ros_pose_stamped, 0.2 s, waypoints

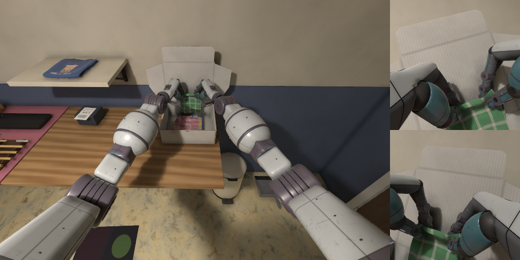R 1033 -14 973, 56 48 -67, 76 3 65, 0, tips 21 45 154, 30 63 155, 6 63 154. L 1034 71 975, 60 -36 -71, -76 2 -65, 0, tips 21 -44 154, 29 -64 155, 6 -64 154. Base. Head 0 43. Camera 166 0 1504, 73 0 -68, 0 -100 0
right_pose: {position: {x: 1.0330, y: -0.0141, z: 0.9726}, orientation: {x: 0.574, y: 0.713, z: 0.396, w: 0.075}}
right_gripper: {position: 0.0000}
right_thumb: {thumb_x: 0.0210, thumb_y: 0.0446, thumb_z: 0.1540}
right_index: {index_x: 0.0302, index_y: 0.0628, index_z: 0.1549}
right_middle: {middle_x: 0.0063, middle_y: 0.0634, middle_z: 0.1545}
left_pose: {position: {x: 1.0339, y: 0.0714, z: 0.9745}, orientation: {x: -0.600, y: 0.705, z: -0.359, w: 0.121}}
left_gripper: {position: 0.0000}
left_thumb: {thumb_x: 0.0214, thumb_y: -0.0444, thumb_z: 0.1539}
left_index: {index_x: 0.0294, index_y: -0.0640, index_z: 0.1553}
left_middle: {middle_x: 0.0059, middle_y: -0.0644, middle_z: 0.1541}
base: {forward: 0.0000, left: 0.0000, turn_left: 0.000}
head: {pan: -0.001, tilt: 0.752}

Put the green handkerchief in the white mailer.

right_pose: {position: {x: 1.0162, y: -0.0141, z: 0.9579}, orientation: {x: 0.586, y: 0.715, z: 0.379, w: 0.054}}
right_gripper: {position: 0.0004}
right_thumb: {thumb_x: 0.0232, thumb_y: 0.0632, thumb_z: 0.1481}
right_index: {index_x: 0.0291, index_y: 0.0509, index_z: 0.1502}
right_middle: {middle_x: 0.0066, middle_y: 0.0583, middle_z: 0.1520}
left_pose: {position: {x: 1.0172, y: 0.0724, z: 0.9610}, orientation: {x: -0.609, y: 0.708, z: -0.343, w: 0.102}}
left_thumb: {thumb_x: 0.0229, thumb_y: -0.0619, thumb_z: 0.1486}
left_index: {index_x: 0.0290, index_y: -0.0515, index_z: 0.1506}
left_middle: {middle_x: 0.0065, middle_y: -0.0602, middle_z: 0.1522}
base: {forward: 0.0000, left: -0.0001, turn_left: 0.000}
head: {pan: -0.003, tilt: 0.752}
